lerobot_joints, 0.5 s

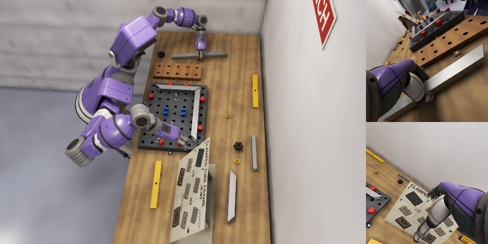R joints 92 108 -27 125 -76 82 -155, 346 -381 367, 0 0 -100, 100 0 0, 96, tips 15 -12 123, 21 106 124, 4 106 125, -13 107 122. L joints 93 76 -88 58 134 -79 -113, 407 502 21, 0 1 -100, -14 99 1, 25, tips 15 -27 124, 24 -66 125, 6 -67 125, -10 -41 64. Torso joints 405. Base. Camera 491 -1075 1529, -8 56 -82, 99 10 -2
{"right_j1.pos": 92.2, "right_j2.pos": 108.4, "right_j3.pos": -27.2, "right_j4.pos": 124.7, "right_j5.pos": -75.8, "right_j6.pos": 81.6, "right_j7.pos": -154.8, "right_grip.pos": 100, "right_thumb_x.pos": 14.9, "right_thumb_y.pos": -12.0, "right_thumb_z.pos": 123.1, "right_index_x.pos": 21.1, "right_index_y.pos": 105.7, "right_index_z.pos": 124.2, "right_middle_x.pos": 4.0, "right_middle_y.pos": 106.3, "right_middle_z.pos": 125.3, "right_ring_x.pos": -12.5, "right_ring_y.pos": 106.7, "right_ring_z.pos": 121.6, "left_j1.pos": 93.0, "left_j2.pos": 76.0, "left_j3.pos": -88.0, "left_j4.pos": 57.6, "left_j5.pos": 133.9, "left_j6.pos": -78.9, "left_j7.pos": -112.8, "left_grip.pos": 26, "left_thumb_x.pos": 15.1, "left_thumb_y.pos": -26.9, "left_thumb_z.pos": 124.1, "left_index_x.pos": 23.7, "left_index_y.pos": -66.3, "left_index_z.pos": 125.4, "left_middle_x.pos": 6.2, "left_middle_y.pos": -66.7, "left_middle_z.pos": 124.8, "left_ring_x.pos": -10.4, "left_ring_y.pos": -40.6, "left_ring_z.pos": 64.1, "t1.pos": 404.5, "forward.pos": 0.0, "left.pos": 0.0, "turn_left.pos": 0.0}

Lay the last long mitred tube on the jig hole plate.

{"right_j1.pos": 92.4, "right_j2.pos": 108.7, "right_j3.pos": -27.5, "right_j4.pos": 124.7, "right_j5.pos": -75.7, "right_j6.pos": 81.4, "right_j7.pos": -155.1, "right_grip.pos": 100, "right_thumb_x.pos": 14.9, "right_thumb_y.pos": -12.0, "right_thumb_z.pos": 123.1, "right_index_x.pos": 21.1, "right_index_y.pos": 105.6, "right_index_z.pos": 124.3, "right_middle_x.pos": 3.9, "right_middle_y.pos": 106.3, "right_middle_z.pos": 125.3, "right_ring_x.pos": -12.6, "right_ring_y.pos": 106.7, "right_ring_z.pos": 121.6, "left_j1.pos": 95.6, "left_j2.pos": 79.2, "left_j3.pos": -86.4, "left_j4.pos": 63.9, "left_j5.pos": 131.1, "left_j6.pos": -80.7, "left_j7.pos": -108.8, "left_grip.pos": 9, "left_thumb_x.pos": 18.2, "left_thumb_y.pos": -59.0, "left_thumb_z.pos": 111.2, "left_index_x.pos": 21.7, "left_index_y.pos": -49.6, "left_index_z.pos": 119.4, "left_middle_x.pos": 5.5, "left_middle_y.pos": -53.0, "left_middle_z.pos": 119.0, "left_ring_x.pos": -10.4, "left_ring_y.pos": -41.6, "left_ring_z.pos": 58.4, "t1.pos": 404.6, "forward.pos": 0.0, "left.pos": 0.0, "turn_left.pos": 0.0}
